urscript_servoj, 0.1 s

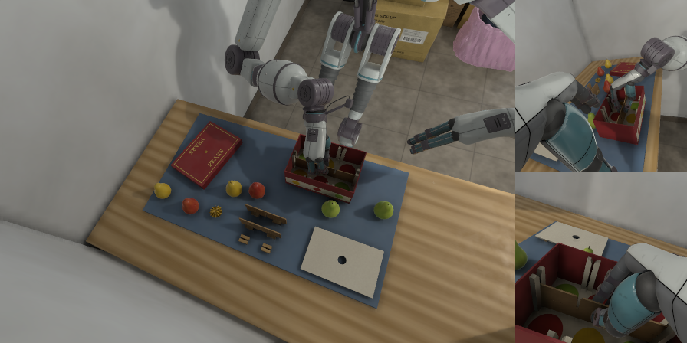R joints 44 21 -62 124 4 -80 68, 502 151 68, 3 32 -95, 99 15 8, 5, tips 21 44 153, 29 69 155, 5 70 154. L joints -7 50 44 129 104 -86 -21, 385 401 274, -9 -33 -94, -72 67 -17, 119, tips 21 14 152, 30 -130 154, 6 -130 154. Torso joints 510. Base. Camera 930 300 965, -30 -34 -89, -55 83 -13
servoj([0.7643, 0.3653, -1.0850, 2.1669, 0.0694, -1.4048, 1.1822]) # right
rq_move(245) # right
set_thumb([0.021, 0.044, 0.153]) # right
set_index([0.029, 0.069, 0.155]) # right
set_middle([0.005, 0.070, 0.154]) # right
servoj([-0.1189, 0.8730, 0.7704, 2.2497, 1.8217, -1.4939, -0.3643]) # left
rq_move(0) # left
set_thumb([0.021, 0.014, 0.152]) # left
set_index([0.030, -0.130, 0.154]) # left
set_middle([0.006, -0.130, 0.154]) # left
set_torso([0.510])
set_base([0.000, 0.000, 0.0000])

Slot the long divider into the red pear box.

rq_move(220) # right
set_thumb([0.021, 0.039, 0.153]) # right
set_index([0.029, 0.077, 0.155]) # right
set_middle([0.005, 0.075, 0.154]) # right
set_thumb([0.021, 0.013, 0.152]) # left
